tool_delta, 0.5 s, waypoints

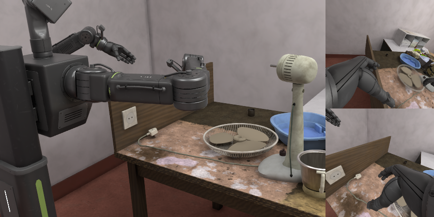R 29 391 1329, -50 85 18, 42 6 90, 66, tips 13 0 104, 20 79 105, 5 79 105, -8 34 55, -18 33 50. L -183 271 1568, 56 60 -56, -60 -17 -78, 81, tips 13 10 103, 18 -89 104, 3 -89 105, -11 -90 102, -24 -88 86. Camera 646, -2 31 95, 100 7 0

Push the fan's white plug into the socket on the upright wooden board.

R551620661528475446499t500500500i500500500m500500500r500500500l499499500 L500500500500500500500
